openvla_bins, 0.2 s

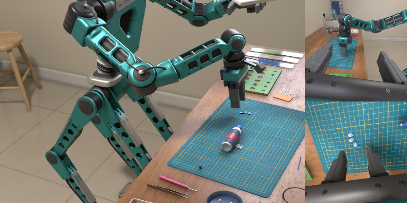R 277 -3 1536, 16 87 46, -47 48 -74, 42. L 326 -332 1705, -43 53 -73, -87 -3 49, 94. Camera 830, -5 -86 -50

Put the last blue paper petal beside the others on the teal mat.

119 111 117 118 127 106 162 128 128 128 128 128 128 255
